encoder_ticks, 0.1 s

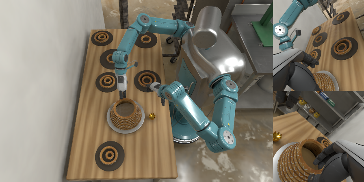R joints 118 13 -108 70 126 -49 -22, 573 33 1032, -2 1 -100, 34 94 1, 25, tips 15 26 125, 21 66 126, 5 66 125. L joints 111 56 -74 117 111 -72 -4, 422 147 1110, 0 0 -100, -35 94 0, 96, tips 15 10 124, 21 -102 126, 4 -104 126. Torso joints 260. Base. Camera 679 612 1976, -16 -51 -84, -96 29 1
3389,2192,823,2841,3485,1488,1792,25,15,26,125,21,66,126,5,66,125,3308,2683,1211,3381,3307,1223,2001,96,15,10,124,21,-102,126,4,-104,126,260,0,0,2048

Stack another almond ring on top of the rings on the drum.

3449,2278,777,2937,3461,1522,1890,57,15,8,125,21,85,126,5,84,125,3309,2595,1187,3396,3276,1269,2053,96,15,10,124,21,-104,125,4,-104,126,259,0,0,2048
